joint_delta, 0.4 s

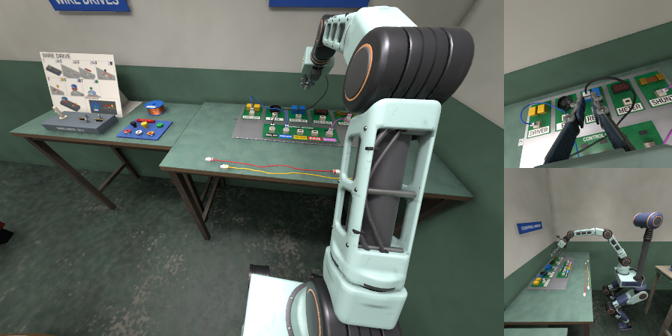R joints -3 31 -1 65 1 40 2, 789 33 1008, 69 3 -73, 2 -100 -2, 15. Torso joints 150. Base. Camera -1 148 1287, 68 11 -73, 16 -99 0

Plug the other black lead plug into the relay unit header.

R490539493572485419503493 B500500500
